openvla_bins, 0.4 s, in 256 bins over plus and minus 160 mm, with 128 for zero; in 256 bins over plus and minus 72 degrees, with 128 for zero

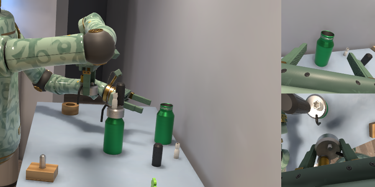R -172 -14 1530, -8 96 26, -13 25 -96, 58. L 12 46 1702, 93 33 -19, -27 22 -94, 106. Base. Camera 1457, 9 -96 -25

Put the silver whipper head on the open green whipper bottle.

128 128 128 128 128 128 110 127 142 132 128 127 128 246 128 128 128
